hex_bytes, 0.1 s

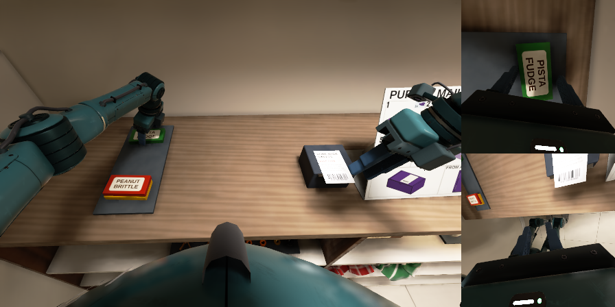R 248 308 237, -43 90 7, 90 42 6, 30. L -289 492 546, -34 93 14, 23 -7 97, 79. Base. Head -1 48. Camera 525, 0 74 67, 100 0 0

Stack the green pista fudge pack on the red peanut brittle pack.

800800800800800800BA380180880680A801802A5D800800800800800
